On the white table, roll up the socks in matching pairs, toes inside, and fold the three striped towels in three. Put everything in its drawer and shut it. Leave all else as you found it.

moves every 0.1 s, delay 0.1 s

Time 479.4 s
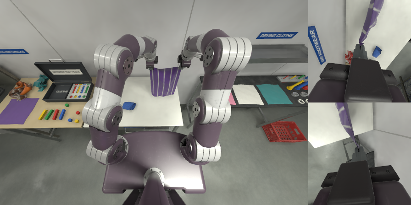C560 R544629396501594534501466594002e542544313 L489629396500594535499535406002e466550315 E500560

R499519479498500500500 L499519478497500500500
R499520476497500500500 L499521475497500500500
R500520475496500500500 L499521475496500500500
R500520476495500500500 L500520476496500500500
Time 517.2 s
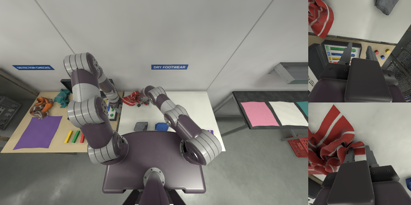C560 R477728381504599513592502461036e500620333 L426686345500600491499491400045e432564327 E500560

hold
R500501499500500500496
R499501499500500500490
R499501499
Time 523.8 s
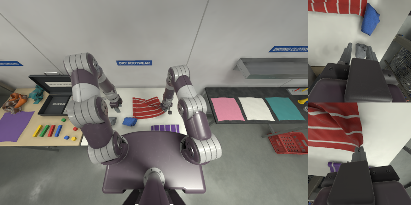C560 R522715354500600500592500540003e525589340 L426686345500600491499491400045e433564326 E500560

hold
hold
hold
hold
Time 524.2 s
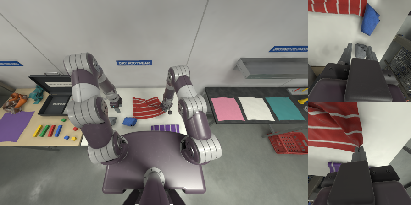C560 R521715354500600500592500540003e524589341 L425686345500600491499491400045e432564327 E500560

R502496497500496500500 L511500507501506500500
R505494494499492501500 L523500514502512500497
R508493492498490501500 L529501517503514499500
R508493493498490501500 L530502517503514499500
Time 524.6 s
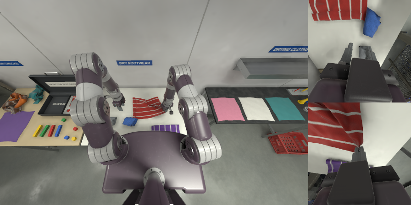C560 R523713353499600499587501549003e526587340 L433686350499600493486493401042e438565329 E500560

R507493492499491501500 L530503517503515499500
R506493492499491501500 L531504517503515499500
R505493492499490500500 L531505517503515499500
R505494492499490500500 L531505516503514499497
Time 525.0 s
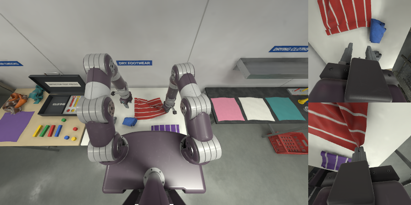C560 R525710350499600497580503560003e528584339 L445688358499600497465497407042e447568331 E500560

R506494492499490501500 L532506515503514498500
R506494492498491501500 L533506515503515498500
R505494492498492500500 L534507514502514499500
R504494491498493500500 L534508514502514500500
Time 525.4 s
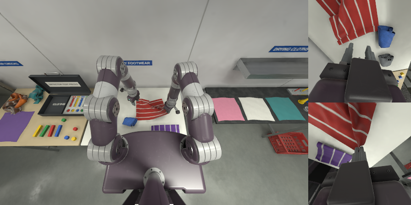C560 R527708347498600495571505570003e530582338 L459691365500600500446500416039e456572334 E500560

R504494492499494500500 L535509514503514500500
R505494492498494500500 L536510514503514500500
R505495491498494500500 L536512513502514500500
R504494492498494500500 L537513513502514500500
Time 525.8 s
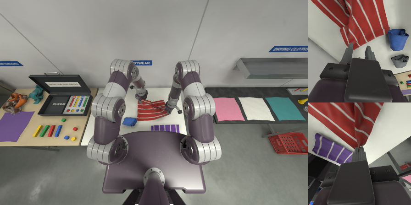C560 R529706344499600492565507576003e531579337 L474696371499600503430501429039e466579335 E500560

R503494492499494500500 L538514513503514500500
R503495492499494500500 L538515512503514500500
R503495492498494500500 L538516512502514500500
R503495491498494500500 L539517512502514500497
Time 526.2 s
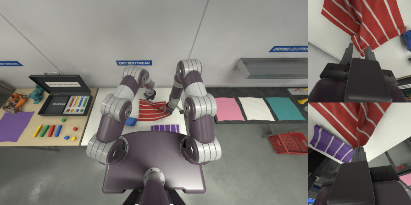C560 R530704341499599490558509581003e532577337 L490702376499600506417502444039e476588336 E500560

R503495491498494500500 L540518511503513500497
R503495492498495500500 L538518510503513499500
R502497495499497500500 L525511506502508499500
hold
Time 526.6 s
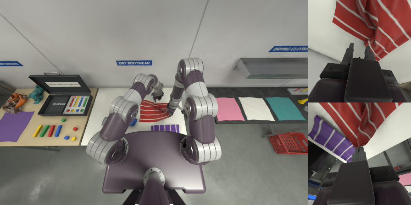C560 R531702339500599488552511585003e532576336 L504710380499600508409503459036e484600335 E500560

hold
hold
hold
hold
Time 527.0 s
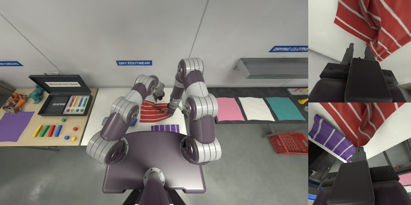C560 R532702339500599488552510585003e533576336 L505709381500600509409504459036e484600335 E500560

R499499499 L499499500
R498499499
hold
hold
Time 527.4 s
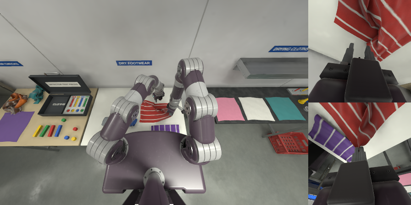C560 R531702339500599488552510585003e532576336 L505709381500600509409504459036e484600335 E500560

L499499499
R500499498500500501500 L500499499500501500500
R501500498500500505500 L505500499501503501500
R501501498500500510500 L511502498502505501500
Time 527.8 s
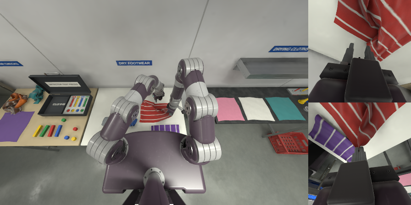C560 R531702338497599488551512585003e534576336 L506710381500600509408503461036e485600335 E500560

R501501499500500513500 L515503498502507501500
R501501499500499515500 L516504498502508502500
R501501499500499516500 L517505498502508502500
R500501499501500516500 L517507497503508502500
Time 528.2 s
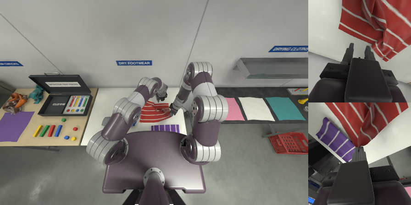C560 R532703338477596487548523585003e544579332 L512712381498599512404502471036e489604333 E500560

R499500499501500514500 L517508497503507501500
R499499498500500511500 L518508498503508501500
R499499498500500509500 L519509498502508501500
R499499499501500508500e515506502 L519511497502508502500
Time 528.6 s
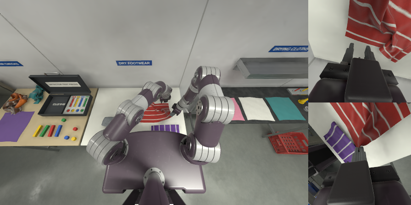C560 R531703338460591488543530585003e552583331 L520716380497599515402500482036e493610330 E500560

R499499498500500508500 L519512497502507502500
R500499498500500508500 L519513497503507501500
R499499498500500506500 L514510498502506500500
L506505498501503500500
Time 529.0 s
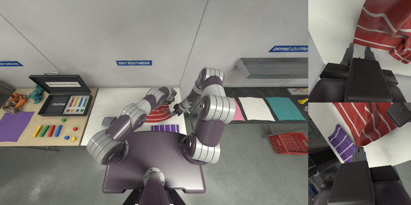C560 R531703338450586489540534585003e557585331 L528721379497598518400498492036e497619327 E500560

hold
hold
L499498499
hold
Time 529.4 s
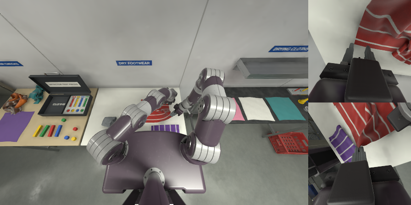C560 R531703338450586489540534585003e557585331 L528721379497598519400498493036e497620327 E500560

hold
L500498499
hold
hold
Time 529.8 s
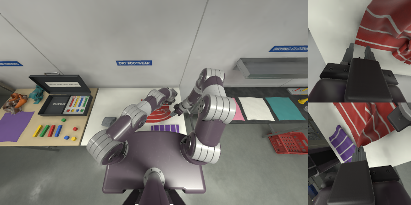C560 R531703338450586489540534585003e557585331 L529721379497598519400498493036e497620327 E500560

L499500499
L499503499
L500506498
L501508498
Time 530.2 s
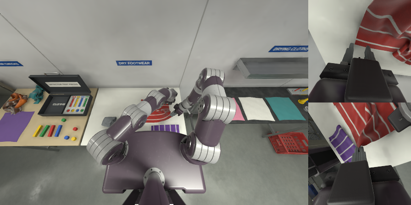C560 R531703338450586489540534585003e557585331 L529723379497598519400498493036e497622327 E500560

L501509498
L500509498
L500508498
hold
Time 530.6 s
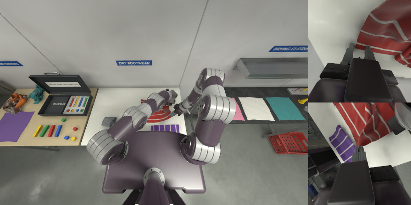C560 R531703338450586489540534585003e557585331 L530727379497598518400498493036e497627326 E500560

hold
L499500499
hold
L499500499500500500496
L498500499
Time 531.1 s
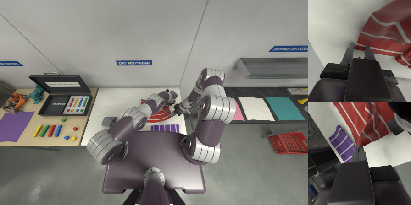C560 R531703338450586489540534585003e557585331 L530727379497598519400498493036e497628326 E500560

L496500499501500500492
L495500499
L496500498500500499493
L495500498
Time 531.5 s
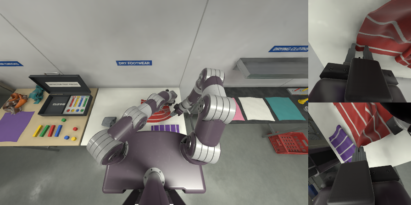C560 R531703338450586489540534585003e557585331 L529727379497598519400498493020e497626326 E500560

L496500499500500500494
L495500498
L495500498500500500495
L495500498
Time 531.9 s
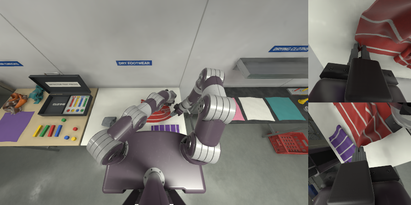C560 R531703338450586489540534585003e557585331 L527727379497598519400498493007e496625327 E500560

L496500499500500500495
L496500499
L496500499
hold
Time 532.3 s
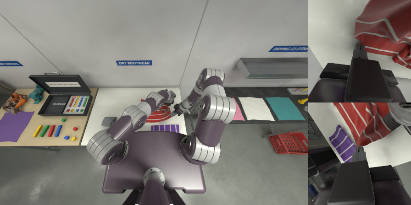C560 R531703338450586489540534585003e557585331 L526727379497598519400498493003e496624327 E500560

L497500498
hold
hold
R501493499500500498500 L495489499500497499500
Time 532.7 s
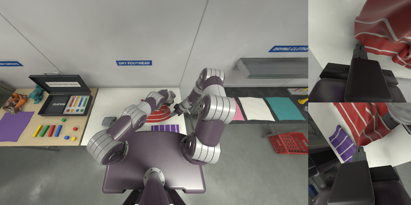C560 R531703338450586489540534585003e557585331 L526727378497598519400498493003e496624327 E500560

R502487500500501495500 L492477500500494498500
R502483501500502494500 L491469501501492498500
R501482501500502494500 L490469500501492498500
R502482503500502494500 L490469500500492498500
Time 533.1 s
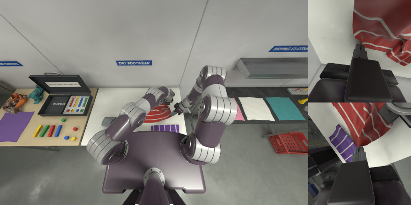C560 R532698338456589490544531584003e555577329 L523718379498598520401501485003e495610329 E500560

R502482504499502495500 L490470501500492498500
R501482505499502495500 L489470501500492498500
R501482506500502494500 L488470501500492498500
R501481506500502494500 L488470501500492498500
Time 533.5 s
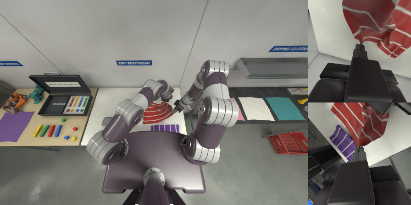C560 R534691341463592491549528583003e551569327 L519706379499598520404505474003e492597329 E500560

R501480506500502494500 L488469501500492498500
R501480506500502494500 L487469500500492498500
R500480508500502495500 L487470500501492498500
R500480508502499495500 L487470501501489497500
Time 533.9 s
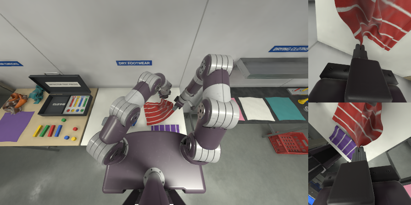C560 R535682344471595492554523581003e548561324 L514693380500598521408508463003e488585328 E500560

R500479509505496495500 L486470502502486496500
R500478511506495495500 L484470501502485496500
R500478513506495495500 L483469500502485496500
R500477515506495495500 L483468501502484496500
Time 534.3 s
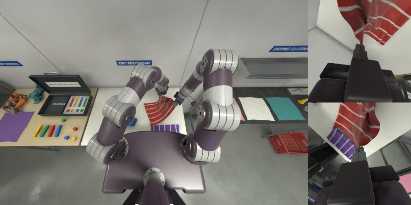C560 R535674349478598497551514585003e545554319 L509681381502597524417515446003e483573326 E500560

R501477516506495495500 L482469502502484496500
R501476517506495495500 L482470502502485496500
R500476517506495495500 L482470501502485497500
R500476518506495495500 L483469501502484497500
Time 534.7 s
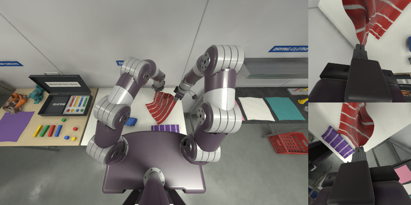C560 R536664356485599504545503589003e543549314 L501668382502596527432521429003e477563322 E500560

R500476519506495495500 L483469502502484496500
R499475518506495495500 L484470502502485496500
R499475518507495495500 L486471502502485496500
R500475518507494495500 L487472502502486496500
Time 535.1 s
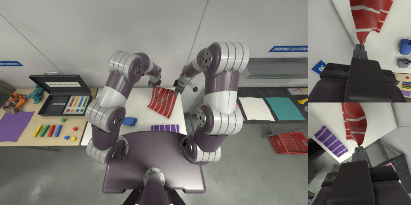C560 R536654364492599512538492592003e541545310 L495656383501595531451527417003e471555317 E500560

R500476517508492495500 L488472502503488496500
R499476517508491496500 L489472503503489496500
R499475518508491496500 L489472503503489496500
R499474519508491495500 L489473504503489496500
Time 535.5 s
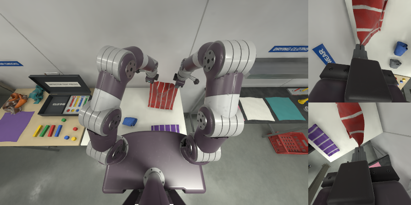C560 R537644372496598522526480594003e540542307 L490644384501594534469533411003e467549312 E500560

R499474519508492495500 L490474504503489496500
R498474519508492495500 L490474505503489496500
R498474519509491496500 L491474505504489496500
R499474520509491496500 L492474505504489496500
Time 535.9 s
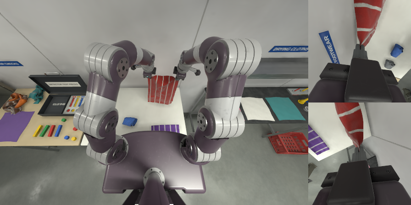C560 R536634381500595532512468594003e539540304 L486633387501592539486539409003e464544308 E500560

R499475519508492496500 L493475504503490496500
R499484511505495497500 L495484502502494497500
L498494500501497499500
hold
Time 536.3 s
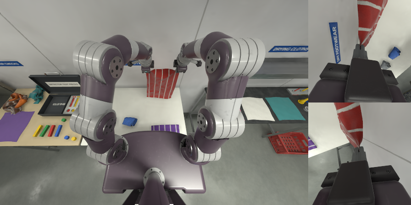C560 R536626388501591541502459591003e539539303 L483625388501591543498543410003e462542306 E500560

hold
hold
hold
hold
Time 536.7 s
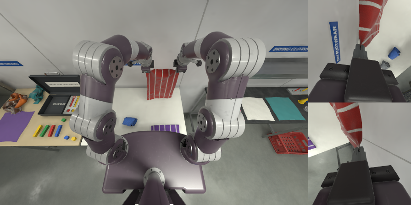C560 R536626387501591541502459591003e539539303 L484625388501591542499542409003e462542305 E500560

L499500498
hold
hold
hold
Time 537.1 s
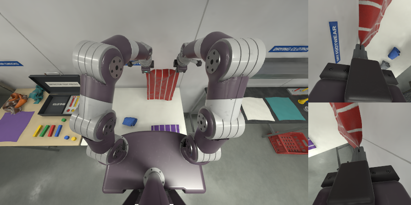C560 R536626387501591541502459591003e539539303 L483626388501591542498542409003e462542306 E500560

L500499499
hold
hold
hold
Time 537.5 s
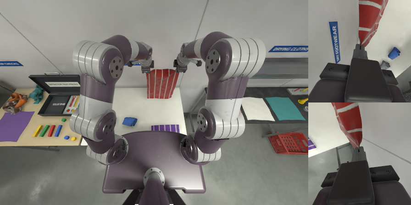C560 R536626387501591541502459591003e539539303 L484626388501591542498542409003e462542306 E500560

hold
hold
hold
hold
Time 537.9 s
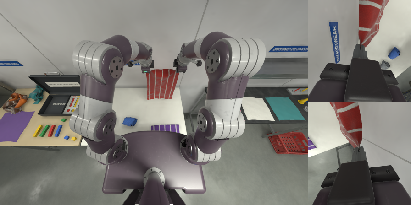C560 R536626387501591541502459591003e539539303 L484626388501591542498542409003e462542306 E500560

hold
hold
hold
hold
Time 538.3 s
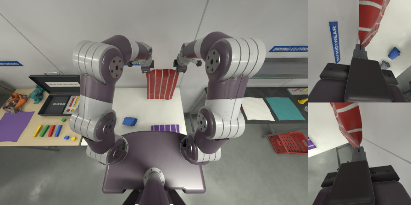C560 R536626387501591541502459591003e539539303 L484626388501591542498542409003e462542306 E500560

hold
hold
hold
hold
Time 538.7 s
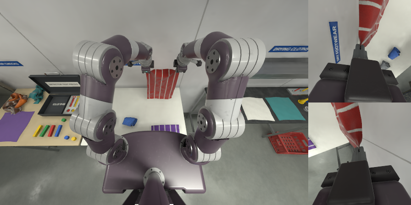C560 R536626387501591541502459591003e539539303 L484626388501591542498542409003e462542306 E500560

hold
hold
hold
hold
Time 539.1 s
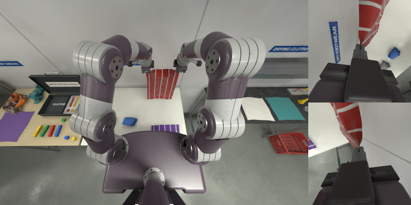C560 R536626387501591541502459591003e539539303 L484626388501591542498542409003e462542306 E500560

hold
hold
hold
hold
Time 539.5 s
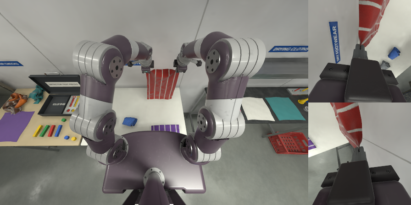C560 R536626387501591541502459591003e539539303 L484626388501591542498542409003e462542306 E500560

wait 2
R500501509 L499502509
R501504518501499500500 L499505518
R501508519502499500500 L499508519501500500500
R501510514503500500500 L499509514
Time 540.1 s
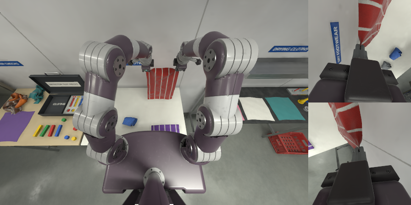C560 R537628393500591541501459591003e540542308 L483628394501591542498542409003e463546311 E500560

R500510506 L499509506502500500500
R500510499502500499500 L499510499
R500513492500500499500 L499513492499500500500
R499516486497500500500 L499517486497500500500
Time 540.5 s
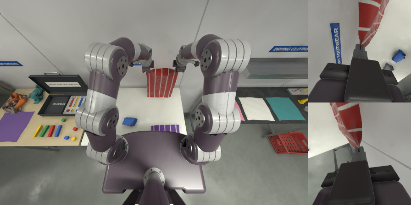C560 R537633394501590543501457590003e539544310 L483633395500590543498543410003e464548313 E500560

R499519481495500500500 L500520481496500500500
R500521477495500500500 L500521476495500500500
R500521475495500500500 L500520475494500500500
R500520476494500500500 L499519476494500500500
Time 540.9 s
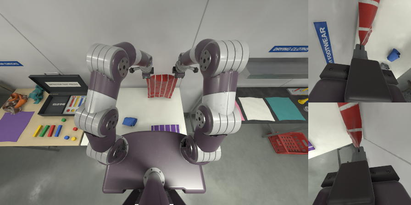C560 R537642385501593537502463593003e539544310 L483642386500593537498537407003e464548312 E500560

R499520477494500500500 L499520476494500500500
R499520477494500500500 L499520477493500500500
R499520477493500500500 L499520477493500500500
R500520476493500500500 L499520476494500500500
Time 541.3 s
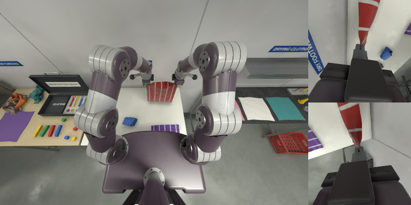C560 R536651376501596528502472596003e539546311 L483651377500596528498528404003e465549313 E500560

R500520476494500500500 L499519476494500500500
R500519475494500500500 L500519475494500499500
R499519475494500500500 L500519475493500500500
R499519476494500500500 L499519476494500500500
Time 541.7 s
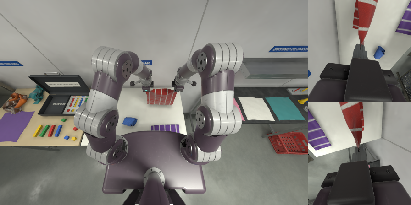C560 R536659367501598520502480598003e539548313 L483659367500598519498519402003e466551313 E500560

R499519476493500500500 L499520476494500500500
R500519476493500500500 L499519476494500500500
R500519475494500500500 L499518475493500500500
R500518476494500500500 L499518475493500500500
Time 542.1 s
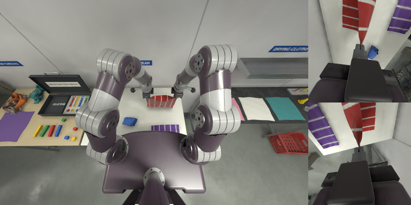C560 R536668357500599510502490599003e538550315 L482668357500599510498510401003e468554315 E500560

R499517476495500500500 L499517475495500500500
R499517475495500500500e499505503 L499517475496500500500e506505507
R499517475496500500500 L500517475496500500500e506506507
R500517476496500500500e499508511 L500517475495500500500e504505503
